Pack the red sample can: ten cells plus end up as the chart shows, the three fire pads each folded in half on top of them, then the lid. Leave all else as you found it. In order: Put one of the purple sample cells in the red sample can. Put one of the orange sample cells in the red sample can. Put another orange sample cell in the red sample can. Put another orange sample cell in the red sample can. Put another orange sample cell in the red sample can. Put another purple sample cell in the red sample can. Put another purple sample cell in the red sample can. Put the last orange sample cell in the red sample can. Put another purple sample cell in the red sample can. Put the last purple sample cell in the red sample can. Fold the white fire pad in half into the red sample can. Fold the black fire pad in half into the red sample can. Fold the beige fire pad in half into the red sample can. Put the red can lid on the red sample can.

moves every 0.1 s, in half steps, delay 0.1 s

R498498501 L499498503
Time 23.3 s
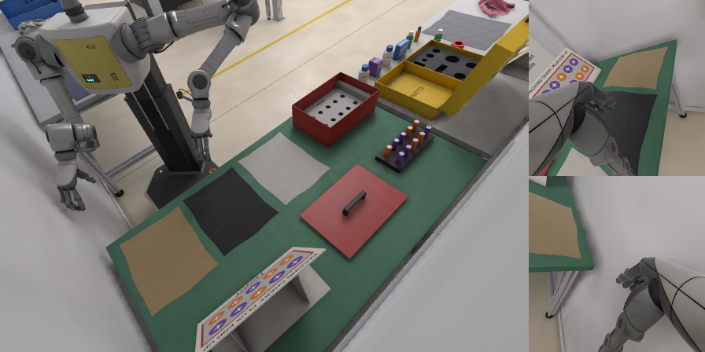C552 R309697392500600500493500400104t509490633i525612635m507613635r489613631e269701472 L421684430500600500507500600103t509510633i525388635m506387635r489387631e468604526

R499494503 L499494503
R499484503e502486499 L497484502e501486497
R498472504e500472500 L497472502e500470496
R497460502e500460500 L497458502e501460497
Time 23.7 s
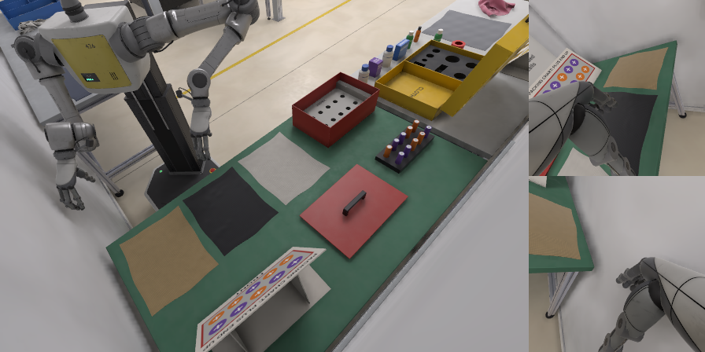C552 R309695392500600500493500400104t509490633i525612635m507613635r489613631e269699472 L421682430500600500507500600103t509510633i525388635m506387635r489387631e468603527

R497450502e502454496 L498450504e500456500
R499442503e505450493 L499442503e499452503
R499450503e504454495 L499448503e500454500
R498456501e502458499 L498456501e501458497
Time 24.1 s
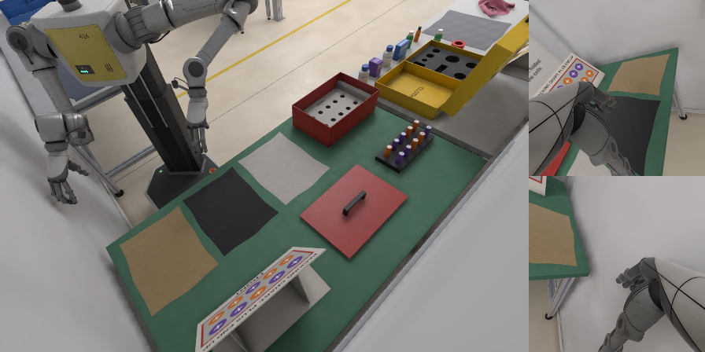C552 R309684393500600500493500400104t509490633i525612635m507613635r489613631e269690471 L421671430500600500507500600103t509510633i525388635m506387635r489387631e468594527

R498458501e502458499 L498458501e501458497
R499456503e501456497 L497456502e501456497
R498458504e500458500 L498456504e501458497
R497456502e502456499 L498454504e499456498
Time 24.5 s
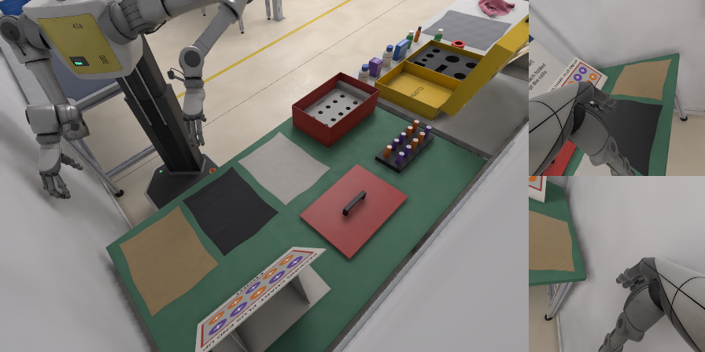C552 R309675392500600500493500400104t509490633i525612635m507613635r489613631e269681471 L421662430500600500507500600103t509510633i525388635m506387635r489387631e468585527

R498458501e502456499 L499456503e501456497
R499456503e501456497 L498456501e501456497
R499458503e500458500 L498458501e501458497
R497458502e500458500 L498458504e501458497
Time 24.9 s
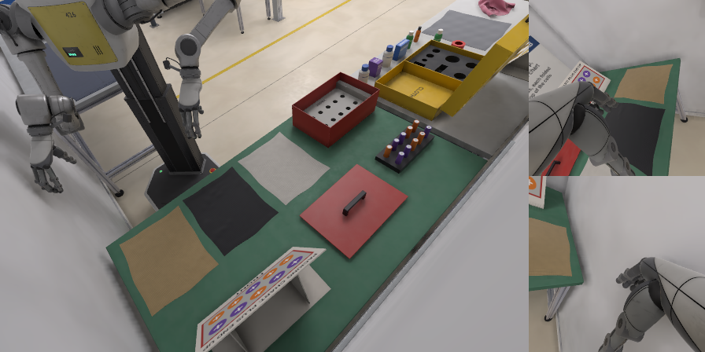C552 R309666392500600500493500400104t509490633i525612635m507613635r489613631e269672471 L421653430500600500507500600103t509510633i525388635m506387635r489387631e468576527

R497462502e499460503 L498462504e500456496
R498472504e498464504 L498472504e501462493
R499486503 L497484502e501480493
L498494501e502496499
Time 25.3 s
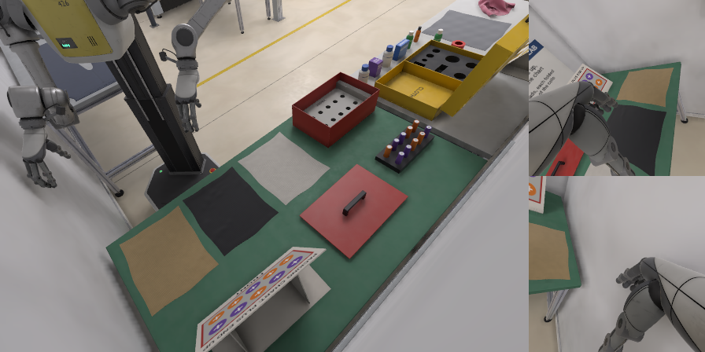C552 R309659392500600500493500400104t509490633i525612635m507613635r489613631e269664472 L421646430500600500507500600103t509510633i525388635m506387635r489387631e468567526

Le500502500
hold
hold
hold
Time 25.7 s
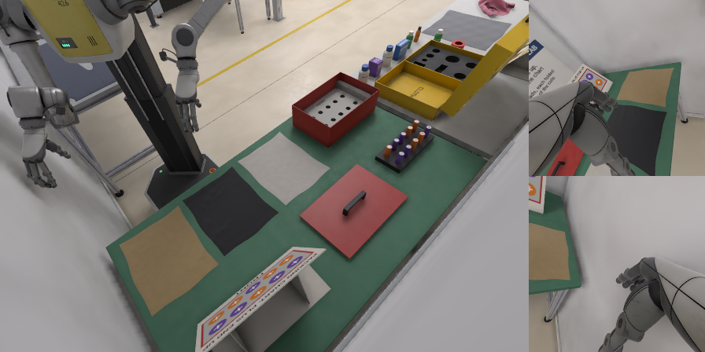C552 R309659392500600500493500400104t509490633i525612635m507613635r489613631e269663471 L421647430500600500507500600103t509510633i525388635m506387635r489387631e468567526

B501502502
B502507506
B503514512
B504521517
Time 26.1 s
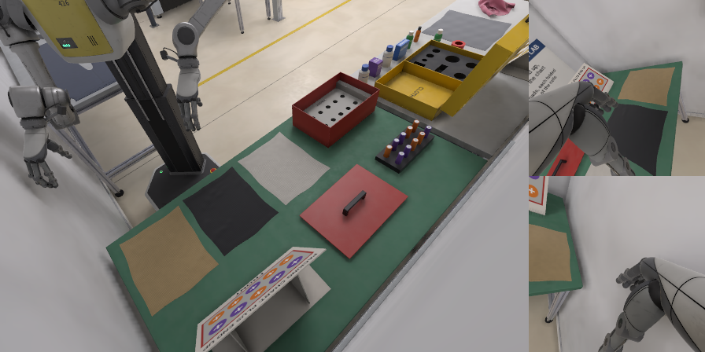C552 R312659392500600500494500400104t509490633i525612635m507613635r489613631e271663471 L424646431500600500506500600103t509510633i525388635m506387635r489387631e470567527

B506527522
B508532528
B509537533
B509542536
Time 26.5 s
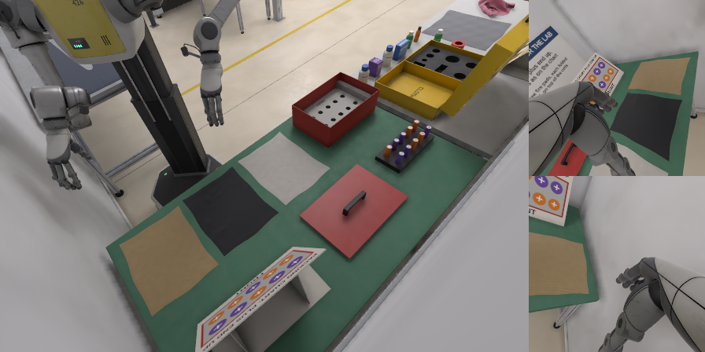C552 R339659388500600500503500400104t509490633i525612635m507613635r489613631e292663463 L447647436500600500497500600103t509510633i525388635m506387635r489387631e484567537

B510547540
B511552544
L500498504 B511555547
B512558549
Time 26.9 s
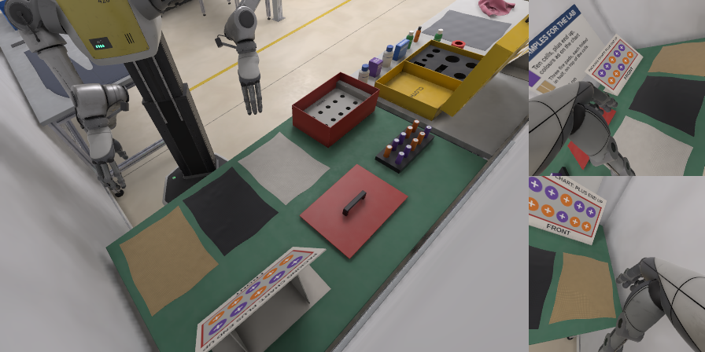C552 R373659386500600500514500401104t509490633i525612635m507613635r489613631e314663456 L475646447500600500486500599103t509510633i525388635m506387635r489387631e499567549

B512560551
B513562553
B513562553
B513563553
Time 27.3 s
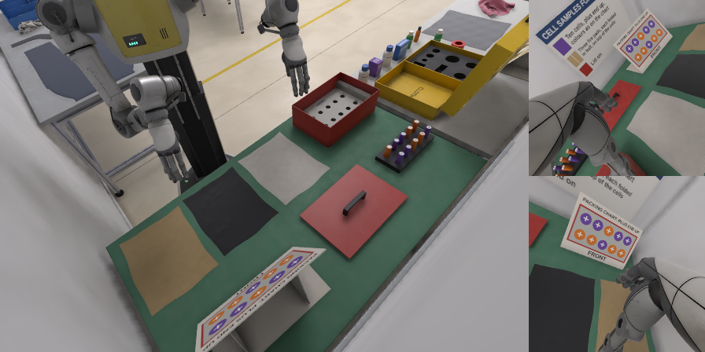C552 R421659391500600500529500404104t509490633i525612635m507613635r489613631e350663451 L512646466500600500471500596103t509510633i525388635m506387635r489387631e520567570

B512563553
B512562553
B512559551
B512557549
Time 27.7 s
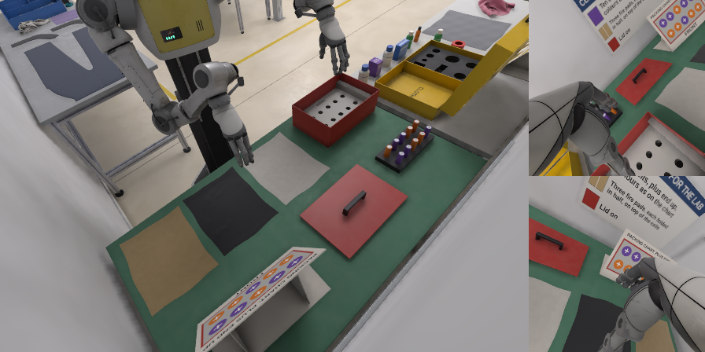C552 R469659403500600500544500410104t509490633i525612635m507613635r489613631e390663451 L547647492500600500456500590103t509510633i525388635m506387635r489387631e538567596

B511554546
B511551544
B510547540
B509542536
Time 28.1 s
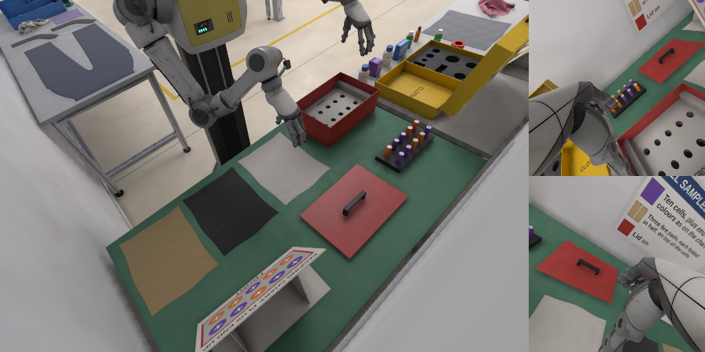C552 R511659421500600500557500418104t509490633i525612635m507613635r489613631e430663458 L575646521500600500443500582103t509510633i525388635m506387635r489387631e552567625

B508537531
B507532527
B506526522
B505519517
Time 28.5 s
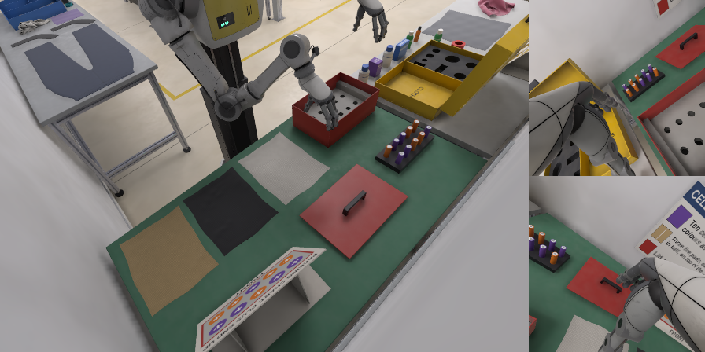C552 R534659434499600500563500423104t509490633i525612635m507613635r489613631e450663464 L589647539500600500437500577103t509510633i525388635m506387635r489387631e557567641

B503513512
B501506506
hold
hold
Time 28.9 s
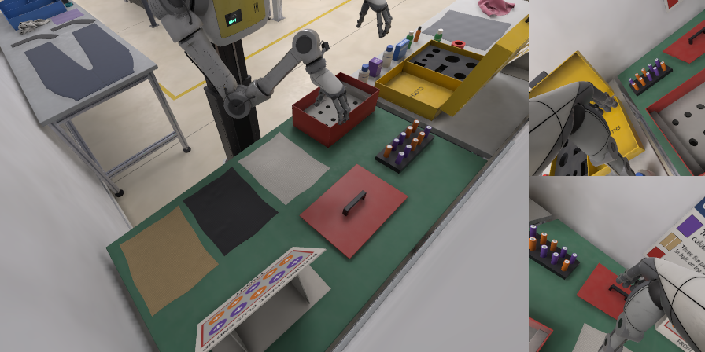C552 R539659438500600500565500424104t509490633i525612635m507613635r489613631e455663466 L593647543500600500435500576103t509510633i525388635m506387635r489387631e558567645

hold
hold
hold
hold
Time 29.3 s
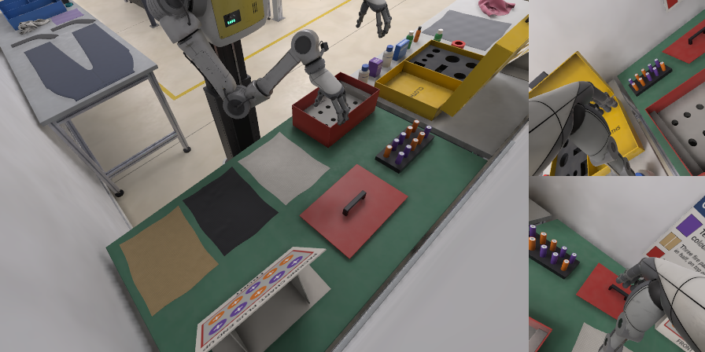C552 R539659437500600500565500424104t509490633i525612635m507613635r489613631e455663466 L592647543500600500435500576103t509510633i525388635m506387635r489387631e558567645

R496498500
hold
hold
hold
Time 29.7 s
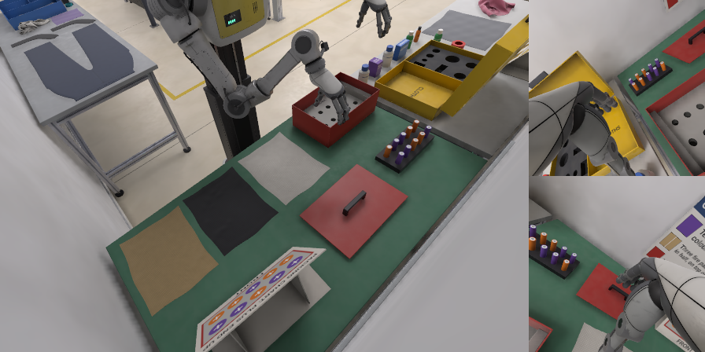C552 R539659437500600500565500424104t509490633i525612635m507613635r489613631e455663466 L592646543500600500435500576103t509510633i525388635m506387635r489387631e558567645

hold
Lr499511501
Lr499545493
Li501500500r500563468
Lr501554444
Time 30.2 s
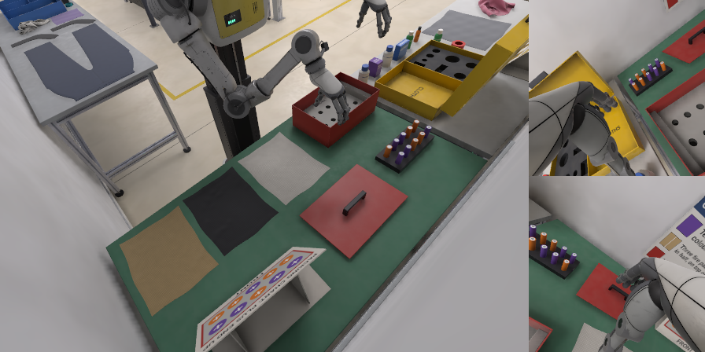C552 R539659437500600500565500424104t509490633i525612635m507613635r489613631e455663466 L592646543500600500435500576103t509510633i525388635m506387635r488404632e558567645

Lr502525450
hold
Lr500500492
Lt500498501i500501500r500500497
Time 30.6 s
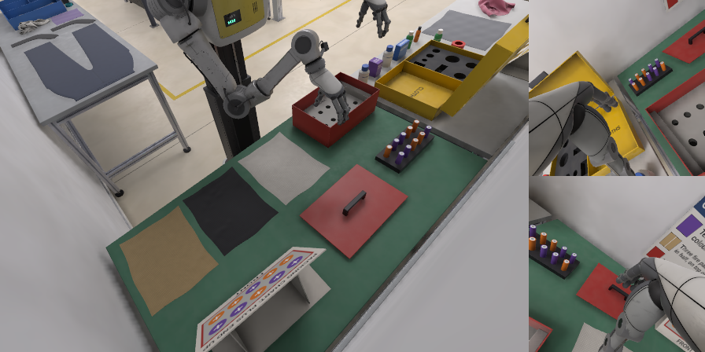C552 R539659437500600500565500424104t509490633i525612635m507613635r489613631e455663466 L592646543500600500435500576103t509510633i526388635m506387635r489457574e558567645

R492500498 Lt501494501i500504501m500504500
R485502495e487502485 Lt501491501i500507501m500507500
R471506489e471504468 Lt502490500i500510500m500510500
R456512479e455508457 Lt501493500i500511500m500511500
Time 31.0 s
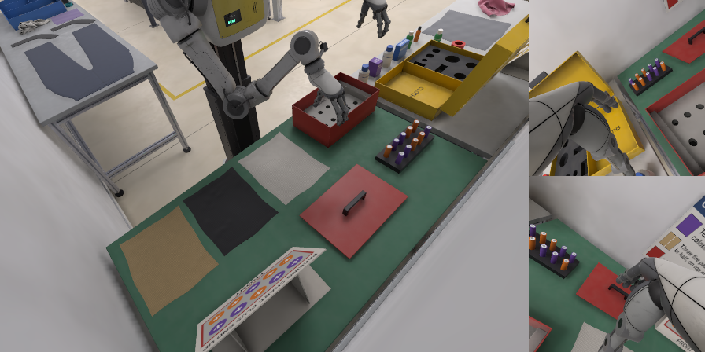C552 R537660437500600500565500424104t509490633i525612635m507613635r489613631e451664462 L592646543500600500435500576094t510504634i526394636m506393635r489457571e558567645

R443516473e435506443 Li500509499m500511500
R430520466e415500424 Lt501498499i500509500m500511500
R421524462e407500433 Lt501494500i500510500m500511500
R417526460e409508465 Lt501491500i500511500m500511500
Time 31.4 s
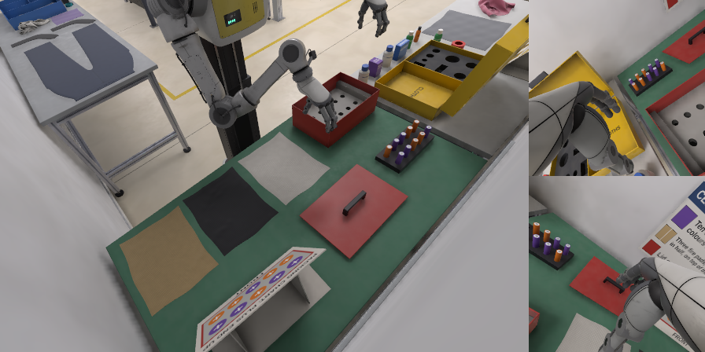C552 R527663431500600499565500424104t509490633i525612635m507613635r489613631e439665452 L592646543500600500435500576076t511498634i526405635m506405635r489457571e558567645

R417526460e412510488 Lt502490500i500511500m500511500
R418526461e415508496 Lt502490500i500505500m500505500
R416526462 Lt502490500i500505500m500505500
R416526462 Lt500499500i500501500m500501500
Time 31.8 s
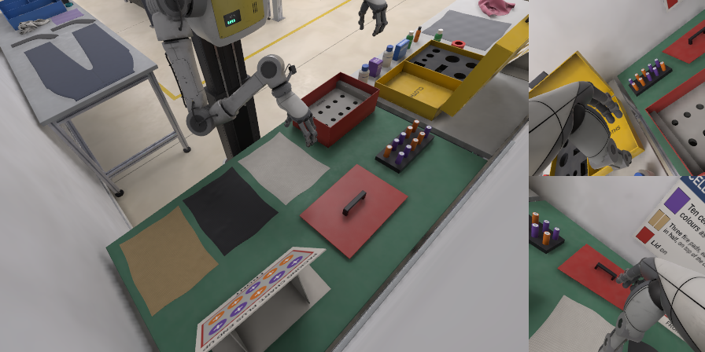C552 R510669423500600500565500424104t509490633i525612635m507613635r489613631e419667448 L592646543500600500435500576052t512487634i526418636m506418635r489457571e558567645

R417526460 Lt500491499i499508499m500507499r500500499
R417526460 Lt500499500i500502500m500501500r501500500
R417526460 Lt501496500m500501500
R419524463500498500500 Lt500494500i500502500m500503500
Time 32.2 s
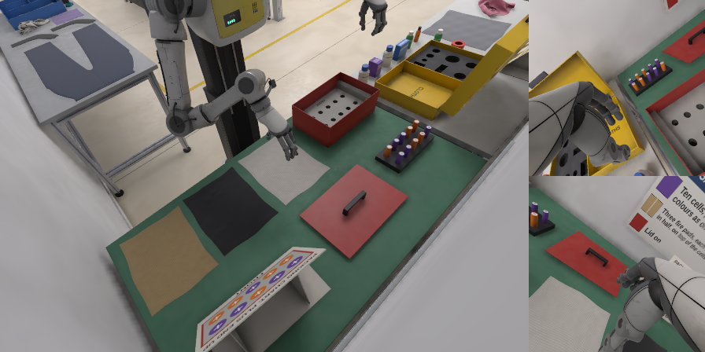C552 R492675414500600500565500424104t509490633i525612635m507613635r489613631e400667449 L592646543500600500435500576039t514479634i525423635m506422635r489457571e558567645

R428522467 Lt501482496i499508498m500509497r500500497
R440518472e436484504 Lt500499500i500499500m501500500r499500500
R456514479 Lm500496501
R469508486 Lm500494502
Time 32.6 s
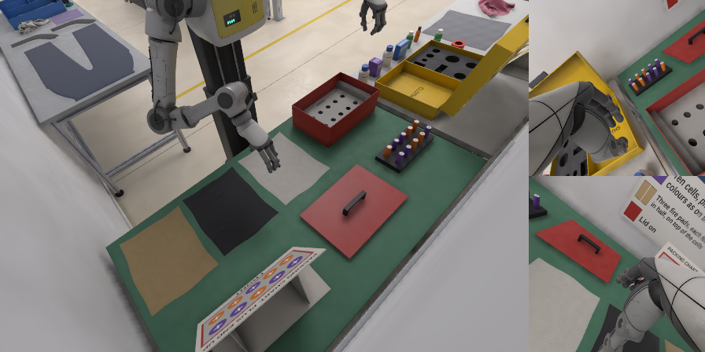C552 R477680407500600500566500425104t509490633i525612635m507613635r489613631e383664451 L592646543500600500435500576024t516468632i525427634m507427633r490457570e558567645

R480504493
R492500498
hold
hold
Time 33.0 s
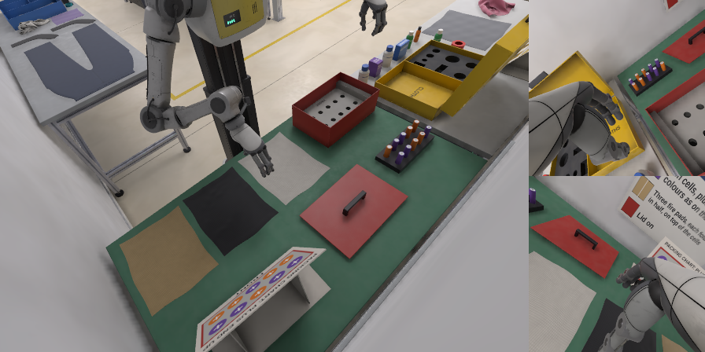C552 R473681405500600500566500425104t509490633i525612635m507613635r489613631e379662451 L592646543500600500435500576039t514477634i525421635m507422635r489457571e558567645

hold
hold
R496498500
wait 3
L498498501
L501500502500498500500
L509502504499496498500
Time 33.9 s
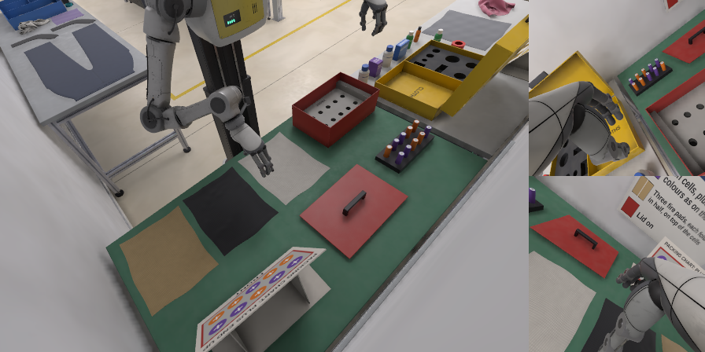C552 R473681405500600500566500425104t509490633i525612635m507613635r489613631e379662451 L592646543500600500435500576039t514477634i525421635m507422635r489457571e558567645

L517504506499494498500e498520505
L524506509497492499500e495530507
L530508508496490498500e497534506
L535514510496488498500e499540503
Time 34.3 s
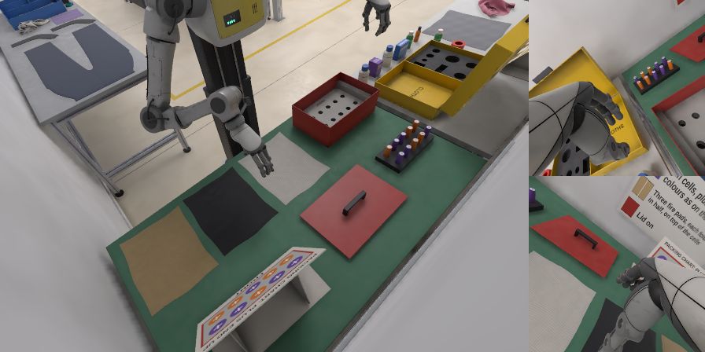C552 R473681405500600500566500425104t509490633i525612635m507613635r489613631e379662451 L597648544500600498431501572039t514477634i525421635m507421635r489457571e558570646

L539518508496486498500e502544503
L540524505495486498500e504552500
L541530500494486501500e504568495
L541536495494486501500e507576489
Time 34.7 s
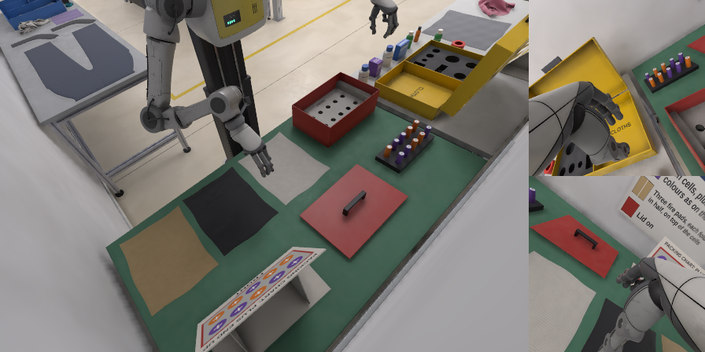C552 R473681405500600500566500425104t509490633i525612635m507613635r489613631e379662451 L606653546501600495424504565039t514477634i525421635m507421635r489457571e558579646

L539542484495486503500e514578480
L535546473495488503500e520580470
L532550459493490504500e522584462
L527552446494492506500e526584453
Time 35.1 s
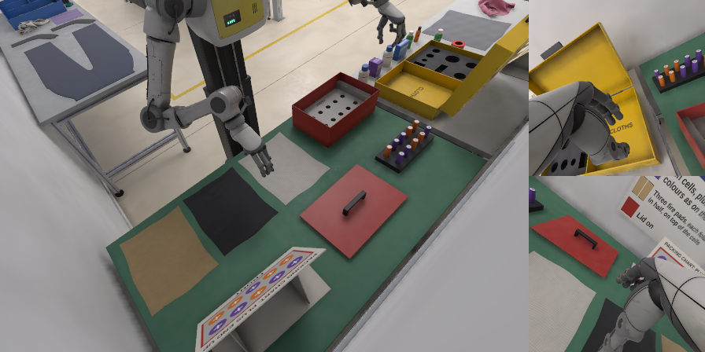C552 R473681405500600500566500425104t509490633i525612635m507613635r489613631e379662451 L615663541499600492418504557039t514477634i525421635m507421635r489457571e561595642

L519552432495496507500
L514552419497500506500
L507548404496502505500e538572421
L502542393498504504500e541562410
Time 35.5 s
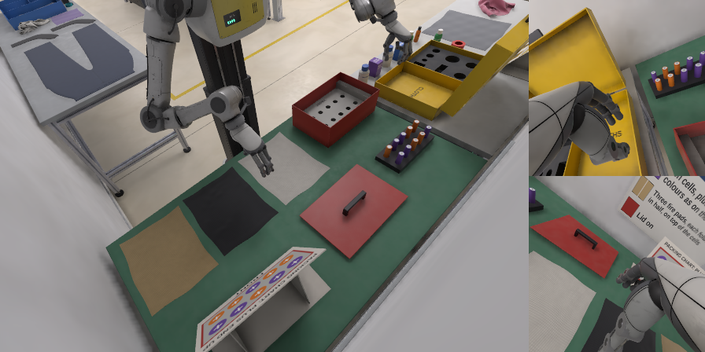C552 R473681405500600500566500425104t509490633i525612635m507613635r489613631e379662451 L620676522492599489417500556039t514477634i525421635m507421635r489457571e570616625

L495534386499508503500e543552402
L490526381501510502500e543542397
L486518379502512499500e541532394
L483510381503512498500e538520393
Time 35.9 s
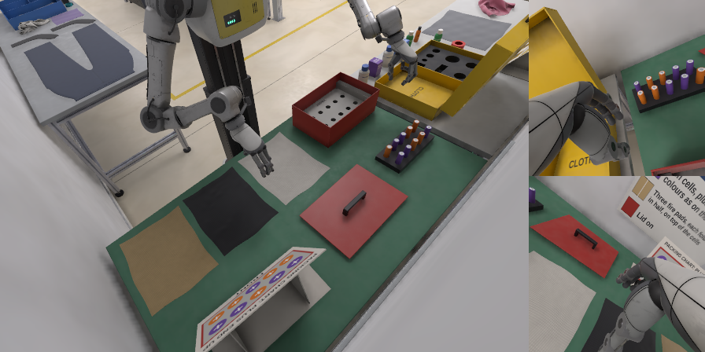C552 R473681405500600500566500425104t509490633i525612635m507613635r489613631e379662451 L619683500490599490420498561039t514477634i525421635m507421635r489457571e577624609

L481502386502514496500e535510395
L481494394503514494500e531504400
L480488403505514493500e526498405
L480486412505512493500e522492414
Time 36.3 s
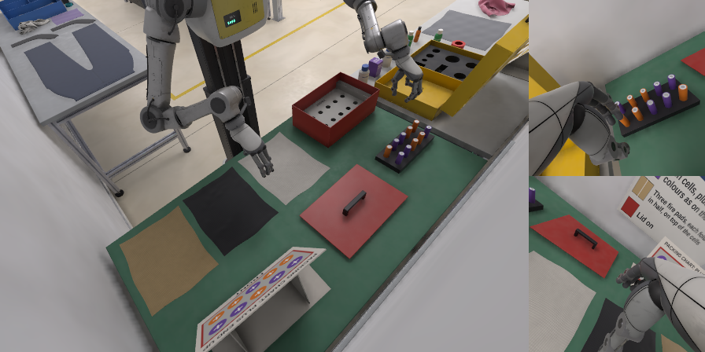C552 R473681405500600500566500425104t509490633i525612635m507613635r489613631e379662451 L615684476492600495427498568039t514477634i525421635m507421635r489457571e585626587

L484484424504510491500e518486423
L486482434502510492500e514486435
L487484450503508494500e510488444
L490486462503506494500e507490455
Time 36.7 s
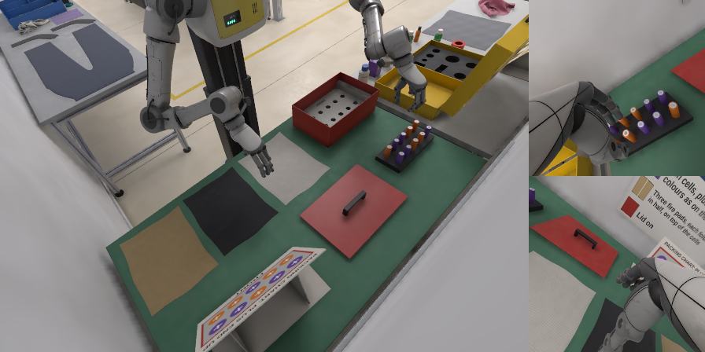C552 R473681405500600500566500425104t509490633i525612635m507613635r489613631e379662451 L613681461497600499432499574039t514477634i525421635m507421635r489457571e589623571

L494488473502504495500e505492468
L496492484
hold
hold
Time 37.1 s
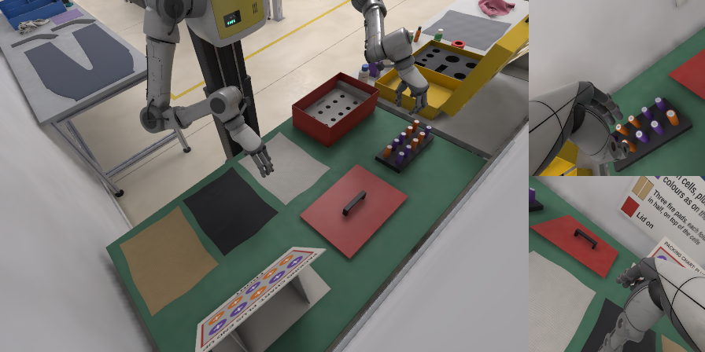C552 R473681405500600500566500425104t509490633i525612635m507613635r489613631e379662452 L612679455500600500434500575039t514477634i525421635m507421635r489457571e590622564

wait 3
L498496504
hold
hold
L497498502
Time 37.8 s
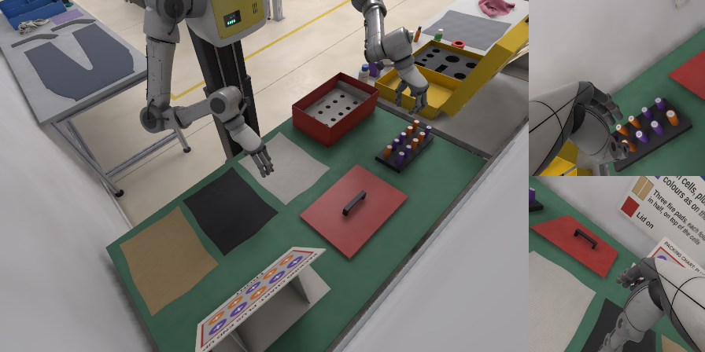C552 R473681405500600500566500425104t509490633i525612635m507613635r489613631e379662452 L612679456500600500434500575039t514477634i525421635m507421635r489457571e590622564

hold
L498500501t500498500i500502500m500502500
L501506497t500497500i500501500m500501500
L503514494t501491499i500504500m500504499r500499499
L507526489t500499500i500501500m500501500r501500500
